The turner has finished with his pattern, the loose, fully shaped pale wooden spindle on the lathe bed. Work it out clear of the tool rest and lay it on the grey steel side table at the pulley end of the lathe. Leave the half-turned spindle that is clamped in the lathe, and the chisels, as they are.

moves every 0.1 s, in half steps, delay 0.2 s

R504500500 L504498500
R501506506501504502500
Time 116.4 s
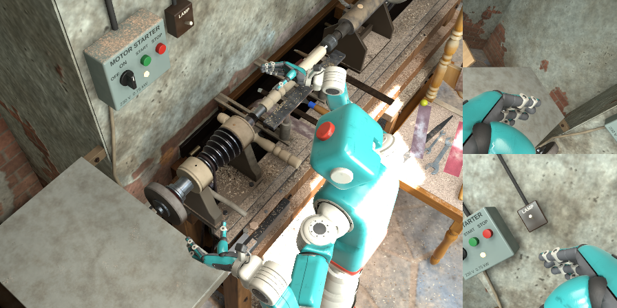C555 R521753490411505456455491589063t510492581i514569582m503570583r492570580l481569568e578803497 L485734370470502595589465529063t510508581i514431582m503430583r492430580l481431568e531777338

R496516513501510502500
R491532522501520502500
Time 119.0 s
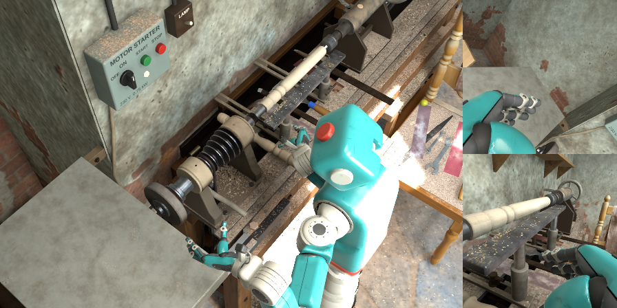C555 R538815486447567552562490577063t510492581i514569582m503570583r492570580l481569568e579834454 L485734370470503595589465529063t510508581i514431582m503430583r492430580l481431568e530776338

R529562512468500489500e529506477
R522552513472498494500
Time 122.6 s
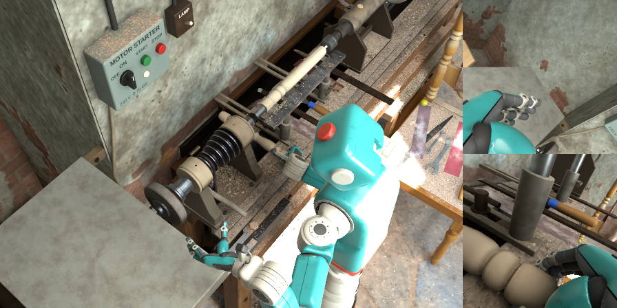C555 R537848496459584537562495579023t510512582i515546583m503543582r494557579l482541572e588836453 L485734369470502595589465529063t510508581i514431582m503430583r492430580l481431568e530776338

R502498499t503526484i498476488m500493498r499489499l500496499
Rt501515492i499481491m500495500r499486498l501500500
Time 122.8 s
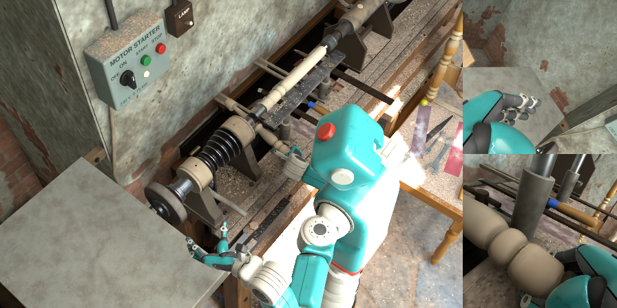C555 R537848496459584537562496579000t513529577i514539581m503534578r494555579l482540572e588836453 L485734370470503595589465529063t510508581i514431582m503430583r492430580l481431568e530776338

R504496498t501516492i499481490r499488498l501500500
Rt501514493i499482491m500499500l501499500
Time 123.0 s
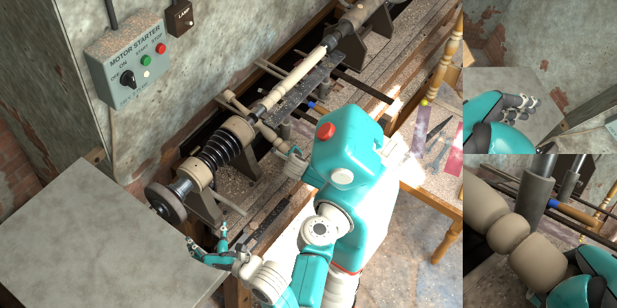C555 R537848496459584536562496579000t511531576i514535580m503530578r493547578l482538571e588836453 L485734370470503595589465529063t510508581i514431582m503430583r492430580l481431568e530776338

R504494498t499508497i499486493m500502501r500500502
hold
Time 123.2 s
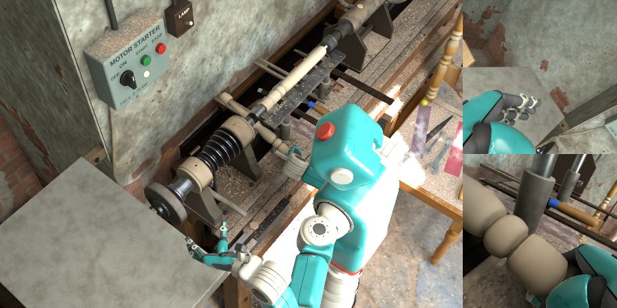C555 R537848495459584536562496579000t511530577i513534580m503529578r492542578l482539571e588836453 L485734370470503595589465529063t510508581i514431582m503430583r492430580l481431568e530776338

R504496500i499487493r500501501
R504496500t500512495i499489494r500498500
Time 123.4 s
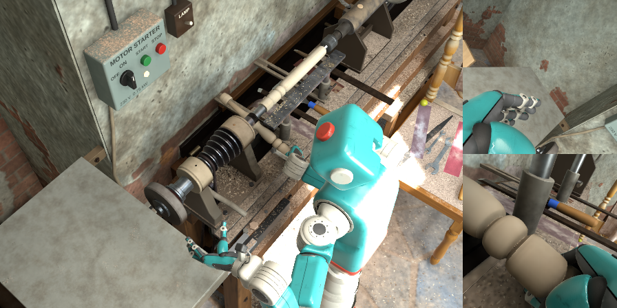C555 R537848495459584536562496579000t511528578i514533580m503530578r492542579l482538571e588836453 L485734370470503595589465529063t510508581i514431582m503430583r492430580l481431568e530776338

hold
hold
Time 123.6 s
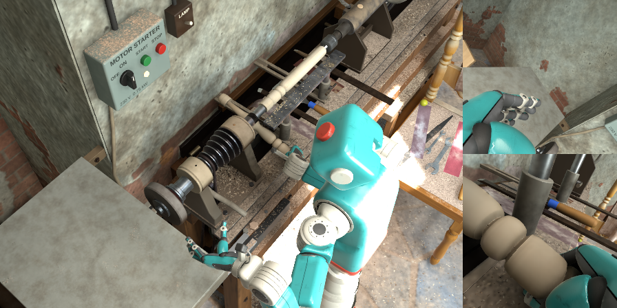C555 R537847495459584536562496579000t511527578i514533580m503531579r492542579l482538571e588836453 L485734370470503595589465529063t510508581i514431582m503430583r492430580l481431568e530776338

hold
R504498498495496503500t500512495i499489495r500498500l501499500 L504502507497502504500
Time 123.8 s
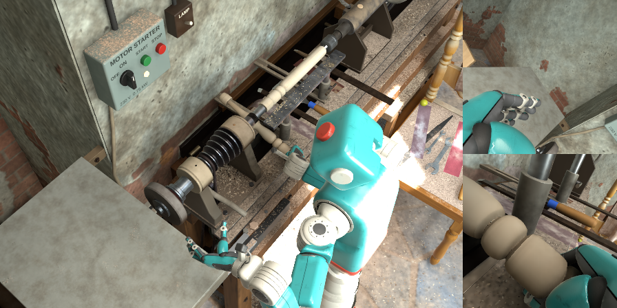C555 R537847495459584536562496579000t511527578i514533580m503531579r492541579l482538571e588836453 L485734370470503595589465529063t510508581i514431582m503430583r492430580l481431568e530776338

R507498496488492506500 L506504517492504506500
R512496494481488512500e518500504 L507506528487506509500
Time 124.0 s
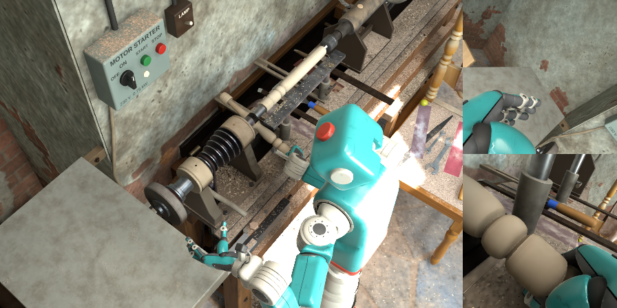C555 R537847495458584534561498579000t511527578i514533580m503531579r492540579l482538571e588836453 L485734370470503595589466529063t510508581i514431582m503430583r492430580l481431568e530777338

R516494492477484516500r500498500e526500507 L509508536482508513500
R518492491475482517500t500516493i499487493m500499500r500498499l501498499e530498511 L509510540480510514500
